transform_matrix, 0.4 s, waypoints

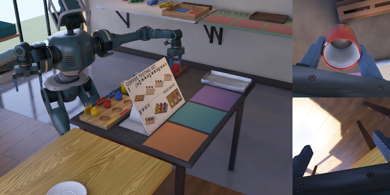R 284 -374 213, -1 -1 -100, 25 97 -1, 110. L 359 572 127, -1 1 -100, 6 100 1, 58. Base. Camera 1945 -839 1007, -71 52 -47, 59 80 0
right matrix: -0.967 0.254 -0.008 0.284 0.255 0.967 -0.007 -0.374 0.006 -0.009 -1.000 0.213; gripper: 0.110
left matrix: -0.998 0.060 -0.006 0.359 0.060 0.998 0.011 0.572 0.006 0.011 -1.000 0.127; gripper: 0.058
base: 0.000 0.000 0.000

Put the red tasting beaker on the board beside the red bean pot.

right matrix: -0.967 0.254 -0.007 0.284 0.254 0.967 -0.007 -0.374 0.005 -0.008 -1.000 0.213
left matrix: -0.998 0.060 -0.008 0.352 0.060 0.998 0.001 0.408 0.008 0.001 -1.000 0.127; gripper: 0.052
